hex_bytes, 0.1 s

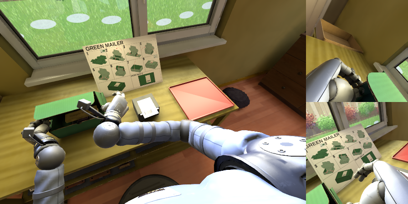R -192 420 337, -60 58 55, 61 -12 78, 55, tips 14 12 125, 23 82 125, 7 82 125, -10 40 66, -21 39 59. L -470 460 269, -19 27 94, 98 -2 21, 0, tips 16 -40 124, 21 -53 125, 5 -53 127, -12 -45 121, -28 -49 110. Base. Head -20 52. Camera 588, 0 78 62, 100 0 0

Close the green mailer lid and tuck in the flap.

83F8187E288278D77F6C5800800800800800800800800800800800800800800800800800800800800800FF1800800800800800800800800800800800800800800800800800800800800
